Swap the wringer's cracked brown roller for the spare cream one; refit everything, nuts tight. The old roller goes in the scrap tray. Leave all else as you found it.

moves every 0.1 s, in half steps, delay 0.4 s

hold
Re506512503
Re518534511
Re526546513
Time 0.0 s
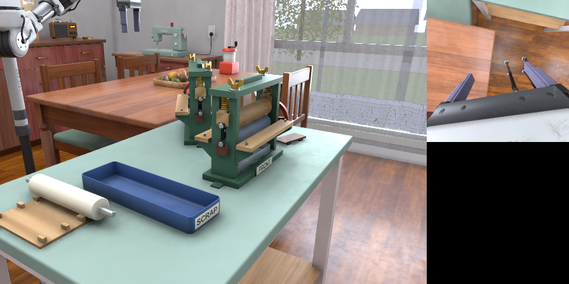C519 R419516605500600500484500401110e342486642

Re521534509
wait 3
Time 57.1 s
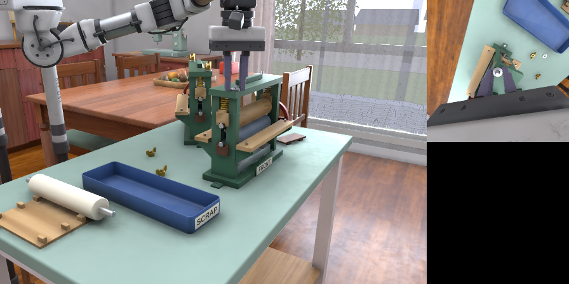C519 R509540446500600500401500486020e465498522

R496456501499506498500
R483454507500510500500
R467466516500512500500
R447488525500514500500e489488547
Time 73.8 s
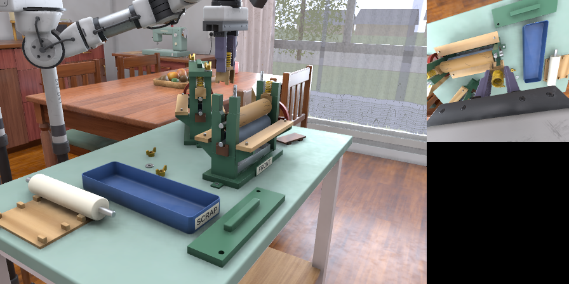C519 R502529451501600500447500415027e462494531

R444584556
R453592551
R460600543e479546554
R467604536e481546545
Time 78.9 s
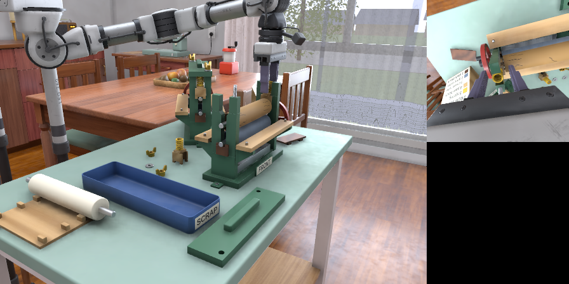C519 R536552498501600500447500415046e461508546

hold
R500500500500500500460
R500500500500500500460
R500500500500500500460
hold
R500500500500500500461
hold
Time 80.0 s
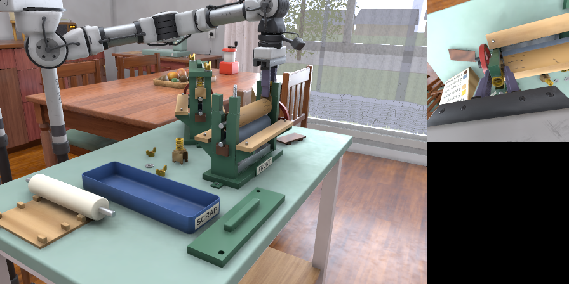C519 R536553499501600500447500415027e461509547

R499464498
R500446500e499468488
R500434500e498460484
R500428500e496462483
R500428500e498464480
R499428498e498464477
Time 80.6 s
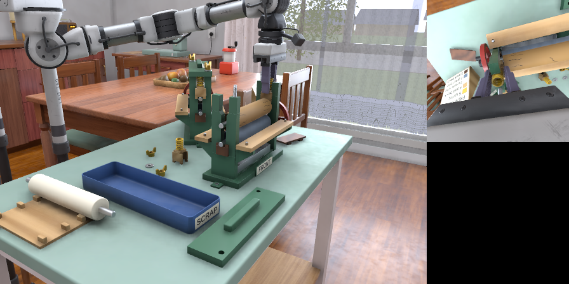C519 R536548498501600500447500415027e461506545

R489426498e495462482
R475422496e488460494
R451432490e482466515
R425454487e474478543
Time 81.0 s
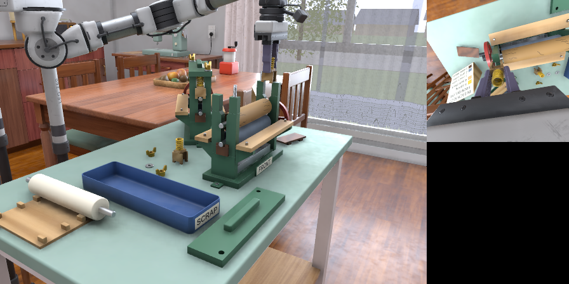C519 R536533498501600500447500415027e460498541

R406480485e470486558
R398502484e467498565
R397522482e471508562
R400538483e473516558
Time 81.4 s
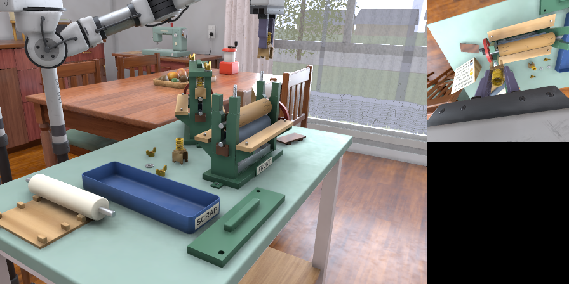C519 R528518497501600500447500415027e456491544

R404550482e475520552
R408560484e479528547
R414568485e482528540
R418574485
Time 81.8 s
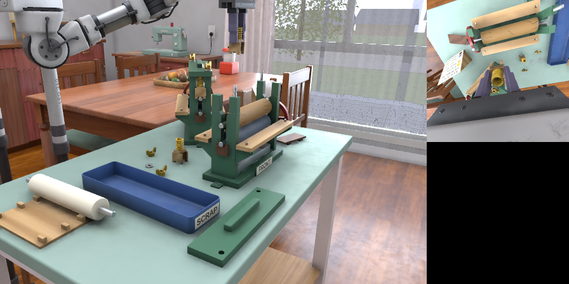C519 R507519493502600500447501415027e450491558

R424580485
R432586487
R439590490e494534519
R446594489
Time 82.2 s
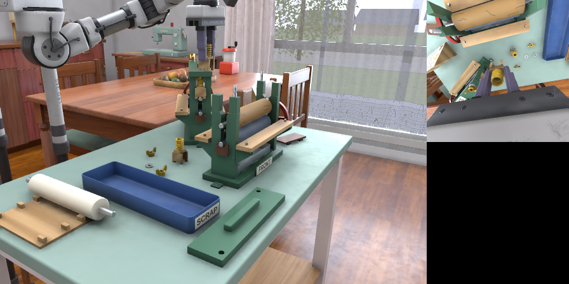C519 R489532490501600500447501415027e446497566

R454598491500500500500
R461602493
R470602496e502544506
R479602498e502542503
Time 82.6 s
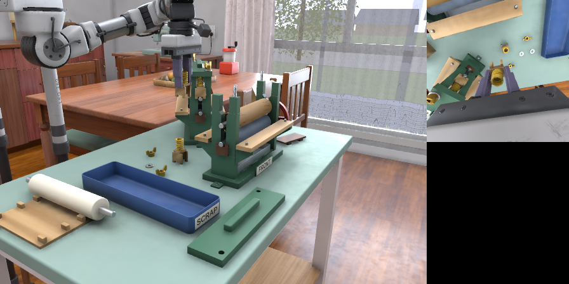C519 R474550487501600500447500415027e444505571

R486590498
R493574497
R497552500
R500534500
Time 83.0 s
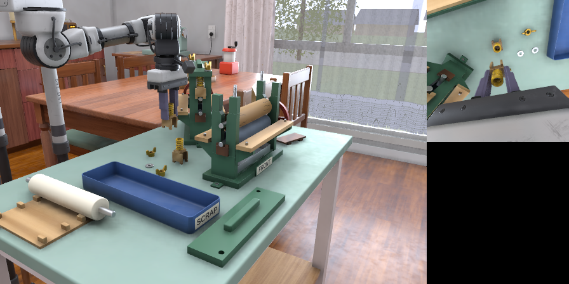C519 R467572485501600500447500415027e445515573

R500522500
R500516500
R500512500
hold
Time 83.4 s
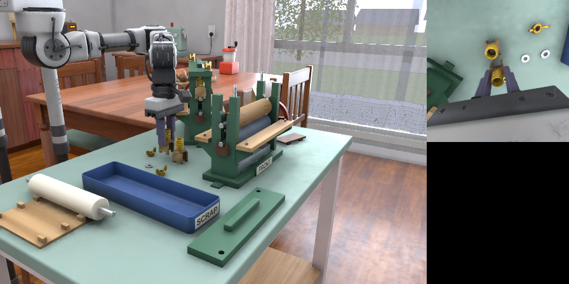C519 R465586485501600500447500415027e445521573

hold
R500500500
hold
hold
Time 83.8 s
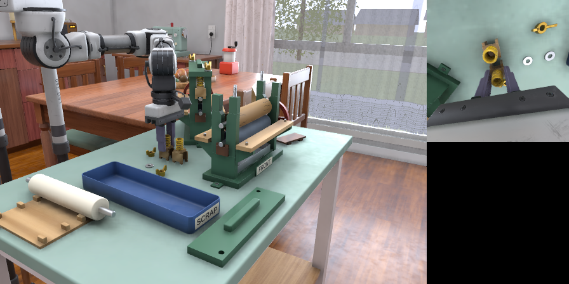C519 R465589485501600499447500415027e445523573

hold
R500500500500500500535
hold
hold
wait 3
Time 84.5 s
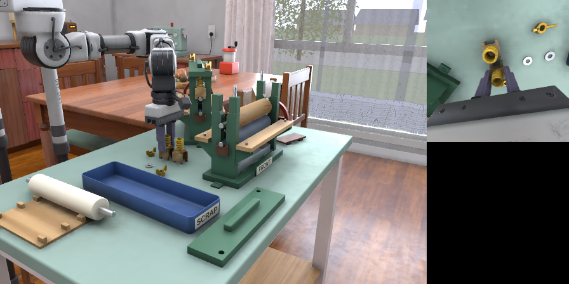C519 R465589485501600500447500415027e445523573

hold
hold
R500496500
R500486500
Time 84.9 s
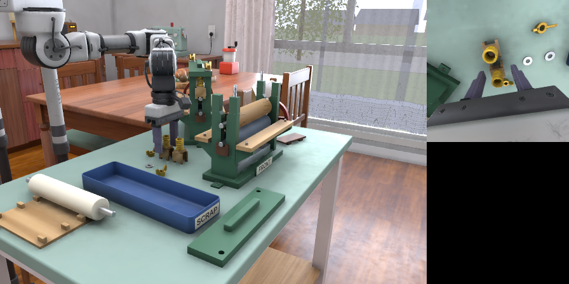C519 R465589485501600500447500415062e445523573

R500470500
R500448500
R503436500500506500500
R507438500500520500500
R519444496501534502500e506470488
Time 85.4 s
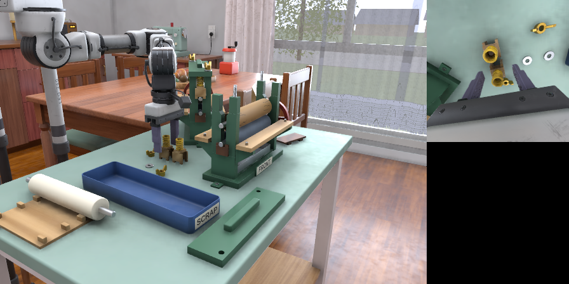C519 R465587485501600500447500415062e445521573

R537442491501546502500e513472481
R554440486500554500500e519480475
R563444485500558500500e522484469
R570450485500558500500e524488468
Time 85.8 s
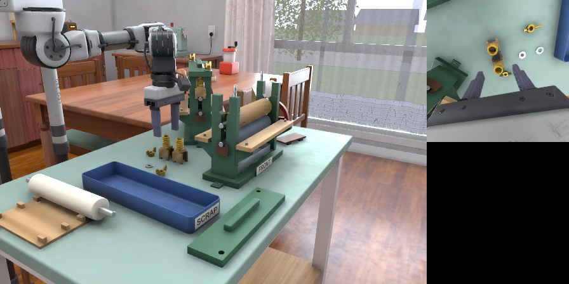C519 R466574485501600499439500421062e445515572

R572456484500558500500e525488465
R574460484500558500500e527494462
R576464483499558498500e526492460
R579468483499558498500
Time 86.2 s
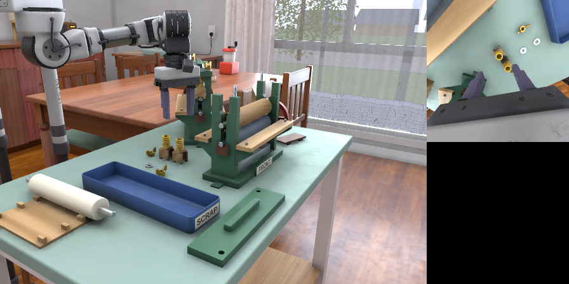C519 R478562482500600500413500450062e450512566

R581470482500558497500
R581474482502558499500
R582478481500558500500e527490442
R579484483499554498500e524488444
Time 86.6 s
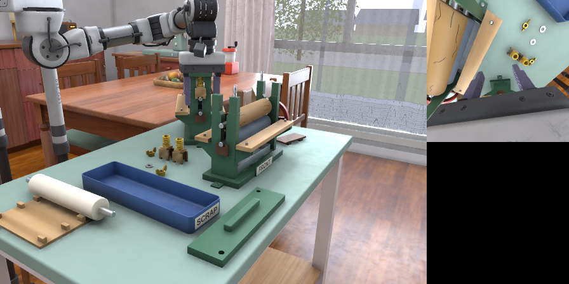C519 R494554479500600499400499490062e456510557

R568494486500548497500
R551510489500538497500
R527532493499522498500
R510548497499508498500
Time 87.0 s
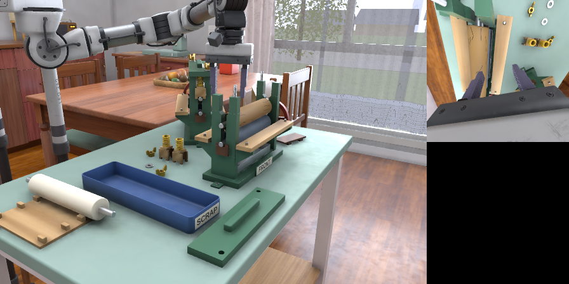C519 R511549475499600499405499532062e461509545

R503556500
R501554502e502524506
R500542500e501514504
R500526500
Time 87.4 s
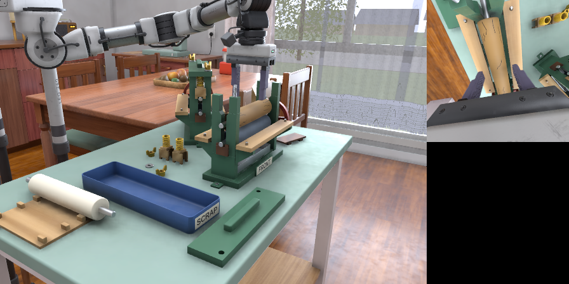C519 R520552473499600499415500552062e464512541

R498512501
hold
hold
hold
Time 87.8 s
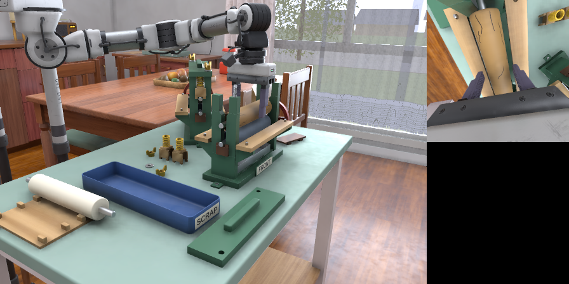C519 R520562473500600499415500553062e464516542

R498500501
hold
R498500501
hold
hold
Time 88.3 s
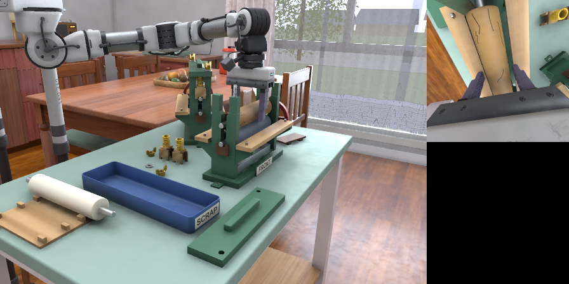C519 R520563474500600499415500553062e463516543

R500500500500502500460
R500500500500502500460
R500500500500500500460
R500500500500500500460
R500500500500500500460
